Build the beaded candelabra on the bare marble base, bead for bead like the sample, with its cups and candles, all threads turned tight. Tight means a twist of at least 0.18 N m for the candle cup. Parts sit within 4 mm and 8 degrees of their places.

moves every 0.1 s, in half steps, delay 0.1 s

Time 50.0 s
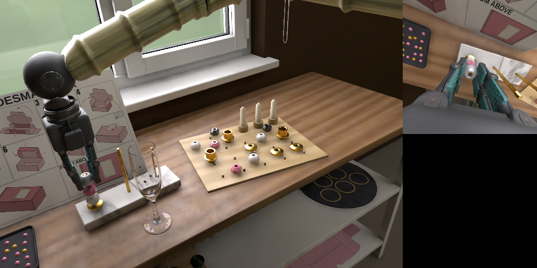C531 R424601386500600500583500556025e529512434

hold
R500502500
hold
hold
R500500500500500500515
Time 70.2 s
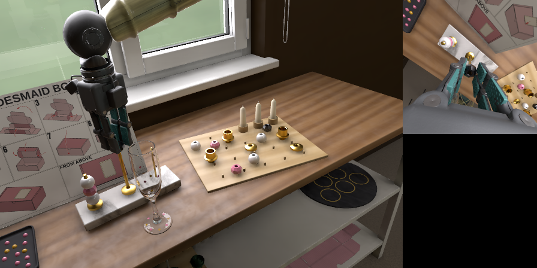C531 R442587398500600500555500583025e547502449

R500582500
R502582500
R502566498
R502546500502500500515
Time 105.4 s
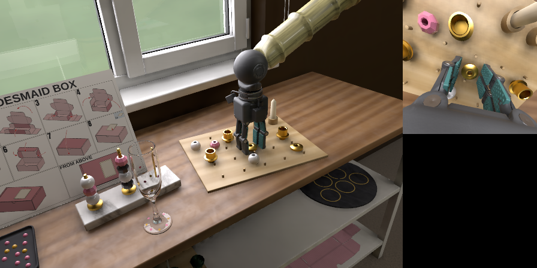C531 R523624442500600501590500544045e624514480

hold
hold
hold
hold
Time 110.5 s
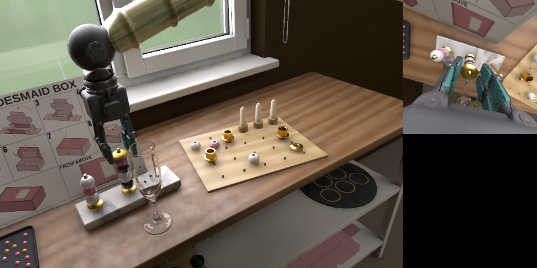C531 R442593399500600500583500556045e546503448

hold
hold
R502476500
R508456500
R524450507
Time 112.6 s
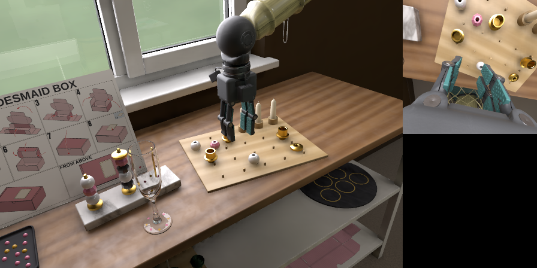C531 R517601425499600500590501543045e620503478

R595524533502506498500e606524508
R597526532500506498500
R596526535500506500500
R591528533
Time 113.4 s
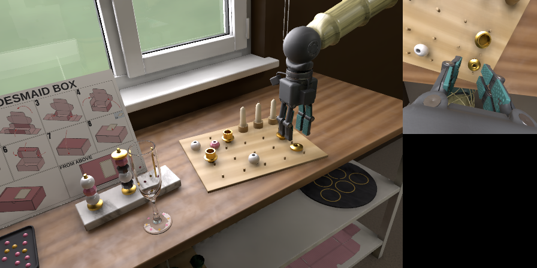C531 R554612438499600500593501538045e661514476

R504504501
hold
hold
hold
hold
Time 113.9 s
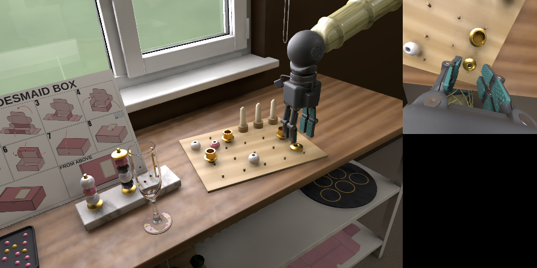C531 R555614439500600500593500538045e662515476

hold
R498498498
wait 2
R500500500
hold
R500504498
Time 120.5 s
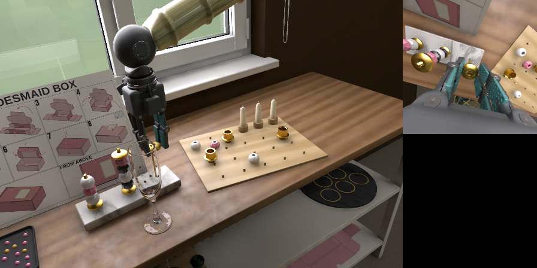C531 R459597410500600500583500556033e562503460

R500500500
R500506500
R500530500
R500554500
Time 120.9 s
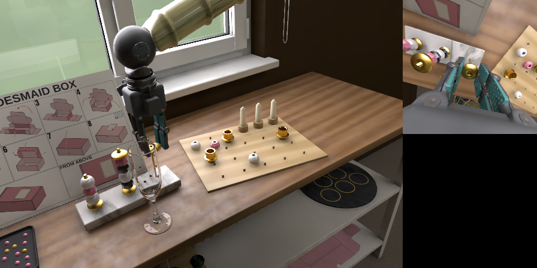C531 R459600410500600500583500556033e562504460

R500570500
R500570500
R502556500
R500538500500500500512
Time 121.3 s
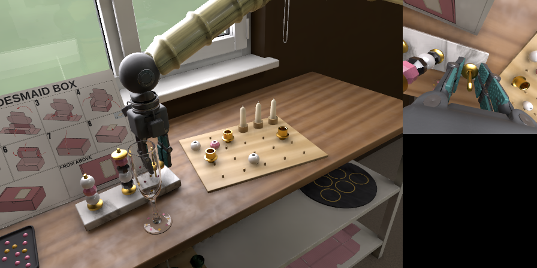C531 R459613410500600500583500556033e559510460

R500518500
hold
hold
hold
hold
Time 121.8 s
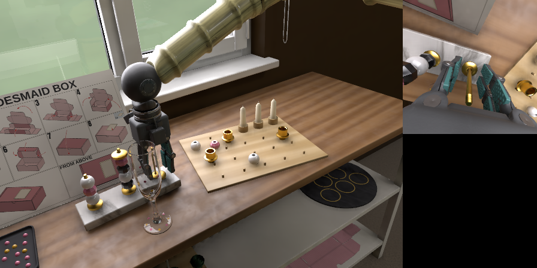C531 R459616410500600500583500556045e559513460

R500478498
R500454498
R500430500500504500500
R500416500500508500500
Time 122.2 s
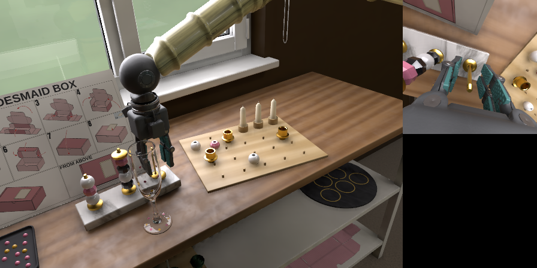C531 R459610410500600500583500556045e559510460

R501412504500510500500
R504422509500512500495
R512446520500510500500
R522474534500508500500
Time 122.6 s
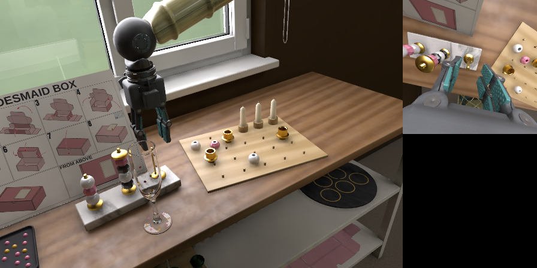C531 R461591413499600500587501548040e565499460

R532504552500508498500
R539526567500510498500
R544540572500512500500
R547544576500514500500
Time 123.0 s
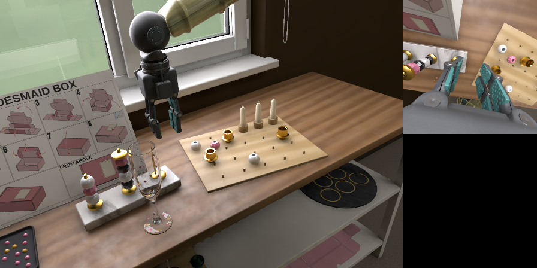C531 R469595426500600500591500542040e576501466

R547544576500514500500e556528531
R547544574502512500500e555528529
R541550567502510500500
R532552552500508500500
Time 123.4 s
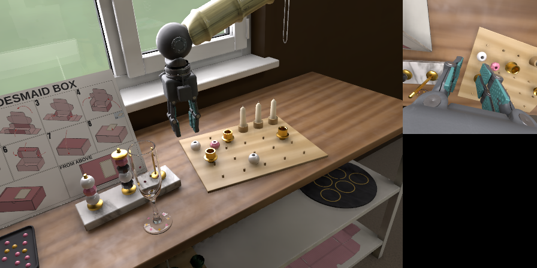C531 R478604441500600500594500534040e585505471

R519546533
R511536514
R503518503
R500504500
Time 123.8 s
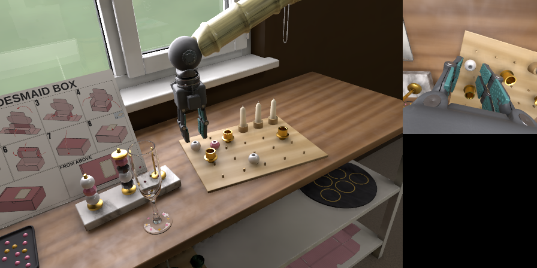C531 R482614447500600500595500531040e590511474

hold
hold
hold
R500520498500504500500
R500540498500508500500
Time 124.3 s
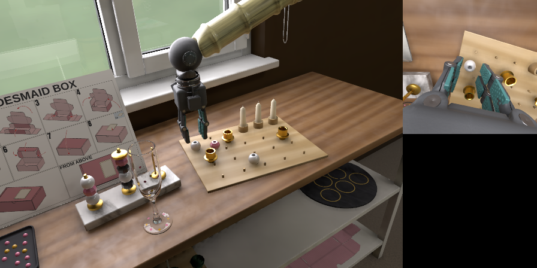C531 R482615447500600500595500530040e589511474

R500544500
R500532500
R502516500
R502506498
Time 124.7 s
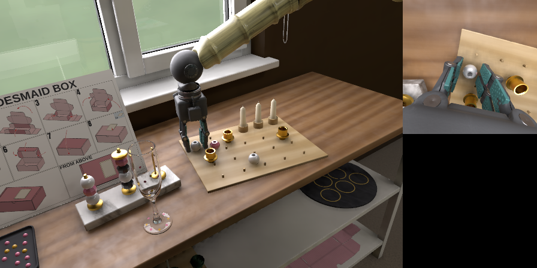C531 R482622447500600500596500528040e588515474

hold
R500500500500500500475
R500498500
hold
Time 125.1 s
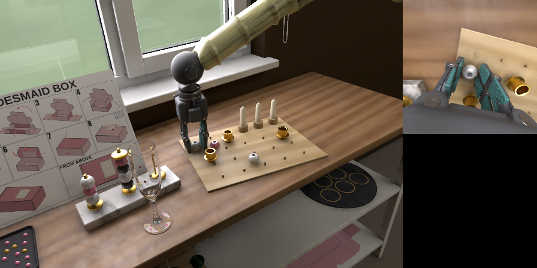C531 R482623447500600500596500528027e588515474

hold
hold
hold
R498478498
R494454493
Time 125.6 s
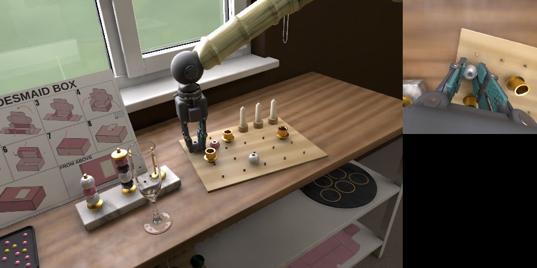C531 R482621447500600500596501528025e588514474

R487434476500494500500
R475426458500486500500
R463430441502480498500
R456438428500480498500
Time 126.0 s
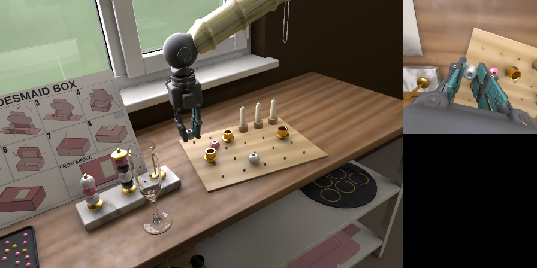C531 R477606439500600500593500537025e584506471

R452444422500480500500
R452444422500482500500
R453448424500482500500
R453452426498482500500
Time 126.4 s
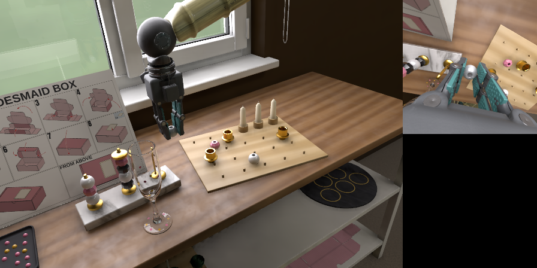C531 R466594422500600501587500550025e572500465

R462470437500486500500e456494475
R471488451500492500500
R481512471
R491524486
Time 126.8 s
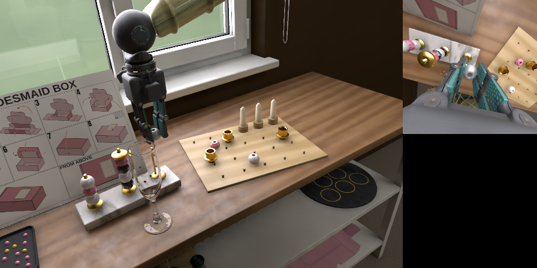C531 R460590412500600501583499556025e565499460

R497518495
R500506498500498502500
hold
R502500500500500500500
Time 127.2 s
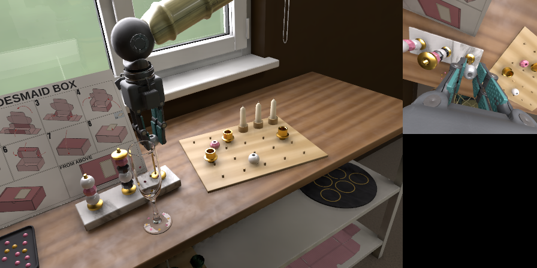C531 R459593410500600500583500556025e563501460

R500500500
hold
hold
hold
R500502498
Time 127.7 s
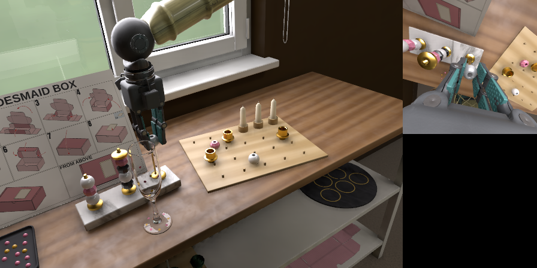C531 R459594410500600500583500556025e563501460

R502504498
R502508498
R500510500
R500510500
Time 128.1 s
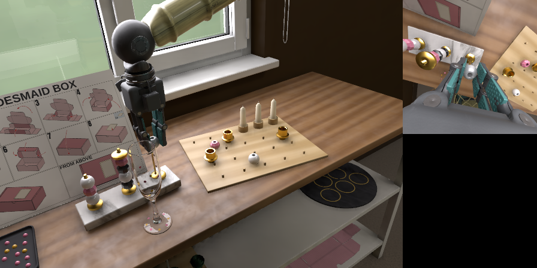C531 R459595410500600500583500556025e563502460

R500508498
hold
hold
R500502500
R500526500
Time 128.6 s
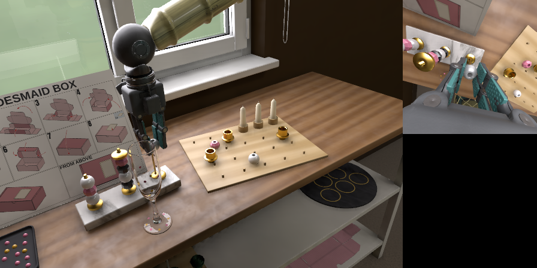C531 R459596410500600500583500556025e562503460

R500552500
R500568500
R500568500
R502554500
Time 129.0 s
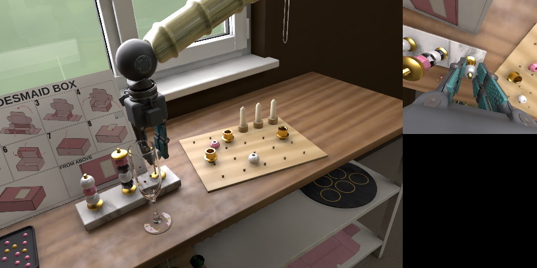C531 R459608410500600500583500556025e560509460

R502538500500500500515
R500518500
hold
hold
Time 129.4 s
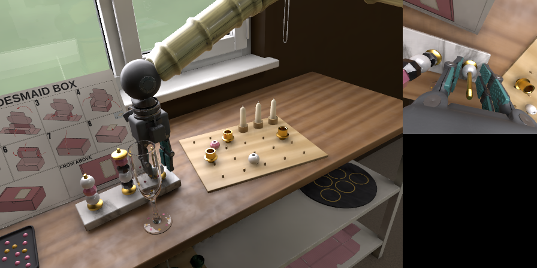C531 R459615410500600500583500556040e559512460

hold
hold
R500478498
R500454498500502500500
R500440500500510500500
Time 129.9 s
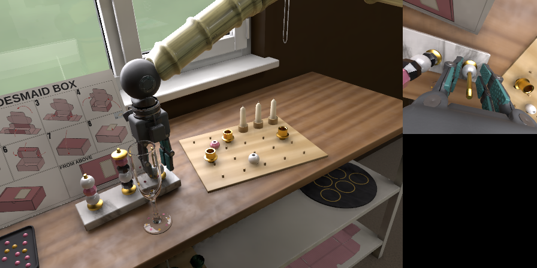C531 R459612410500600500583500556040e560509460

R500440500500520500500
R502442502500530500500
R503442503500534500500
R508446507500532500500
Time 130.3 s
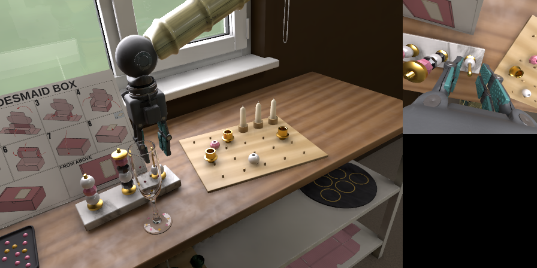C531 R460600410500600500590500544040e562503460

R513456514500532500500
R524476524500532500500
R534494534500534498500
R539508539500534498500
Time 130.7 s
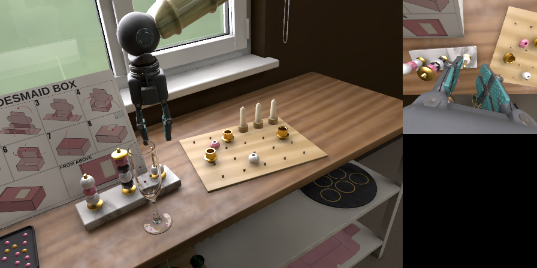C531 R463591413499600500598501520040e567497461

R540514541500534500500
R540516541500536500500
R539518539500536500500
R539522537500534500500
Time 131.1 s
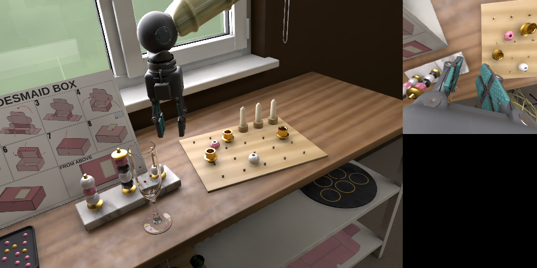C531 R471594422500600500600500493040e576496465

R537522539502534500500
R539524539502536498500
R536524535500536498500
R536526535500536500500e539514518
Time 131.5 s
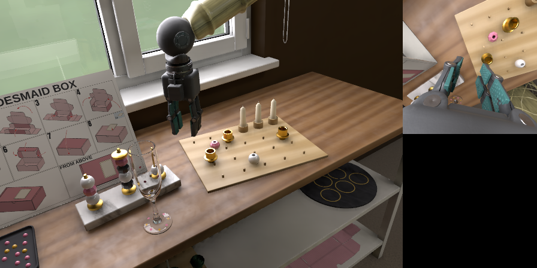C531 R480599431500600500594500467040e584497469

R537524537500534500500
R537526537500534500500
R536526535500534500500
R536528535500528500500
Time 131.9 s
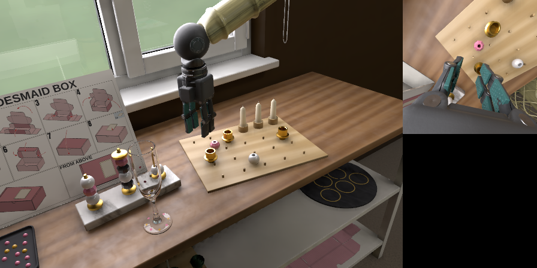C531 R489605440500600500580500440040e595500473

R534530536502520500500
R529532529
R518528517500502500500
R510518508
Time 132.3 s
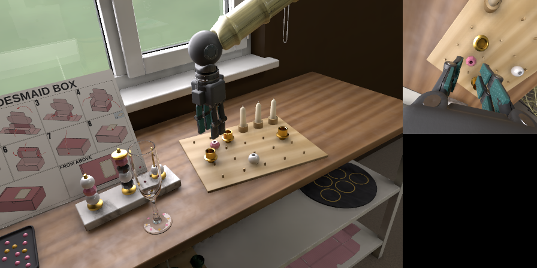C531 R495611446500600500572501431040e600502475

hold
hold
hold
hold
hold
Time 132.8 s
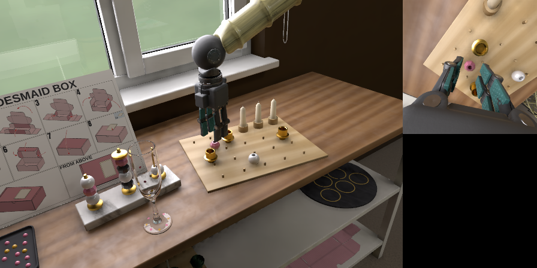C531 R497614447500600500572500431040e601503475

R498518498
R497538497
R500540498
R500528500
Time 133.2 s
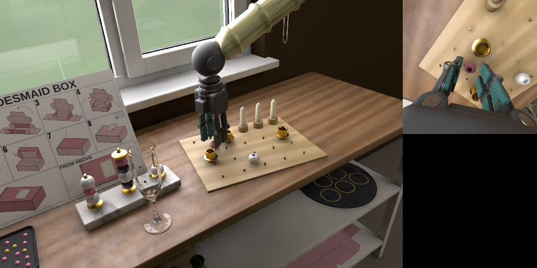C531 R496619447500600500572500431040e599505475

R500514500
R500506498
hold
R500500498500500500474
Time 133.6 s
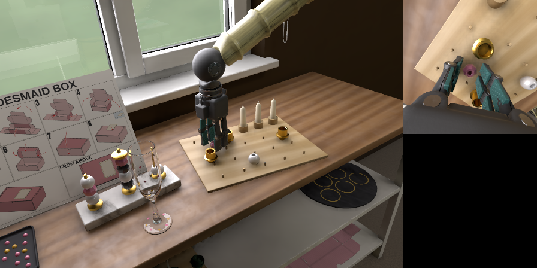C531 R496622447500600500572500431040e598507475

hold
hold
hold
hold
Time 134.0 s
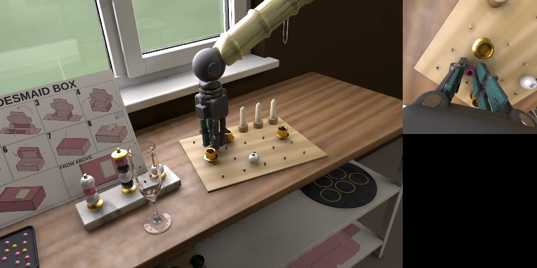C531 R496622447500600500572500431025e598507475

hold
R500478500
R498456498500498500500
R495446495500490500500
R492448490500480500500
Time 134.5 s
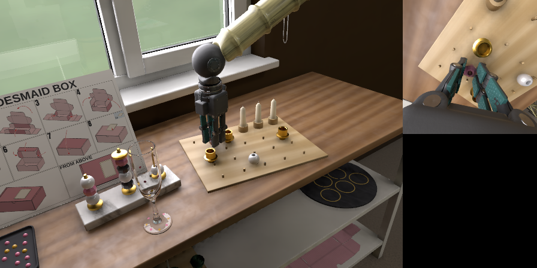C531 R496616447500600500573501432025e599503475

R484454485500470498500
R479458480500466498500
R474464475500466500500
R471470469500466500500
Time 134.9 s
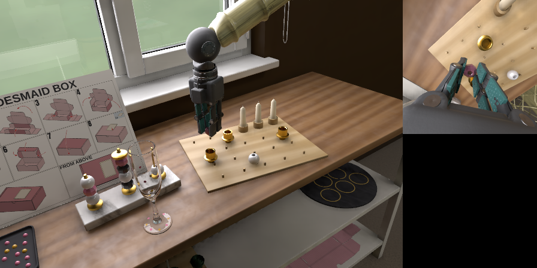C531 R493607444500600500585500447025e598500474

R468476468500464500500
R466480466500464500500
R466480466500466500500
R468480468500466500500
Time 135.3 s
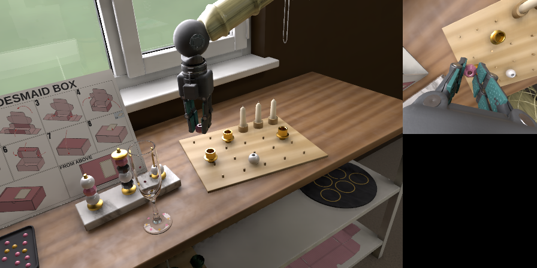C531 R485601436500600500597500475025e590498471

R468480466500466500500
R468480466500466500500
R466480466500466500500e471504490
R466480466498464500500
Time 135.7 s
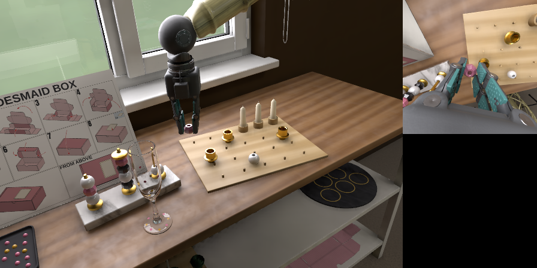C531 R478596429500600501600500501025e583497468

R466480466498464500500
R466478466500466502500
R466480466500466502500
R468480466500466500500
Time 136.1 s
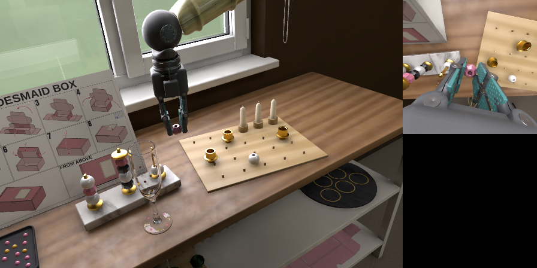C531 R471592422500600500596500528025e575497465

R468482466500466500500
R466484464500466500500
R466492464500474500500
R468504468500482500500
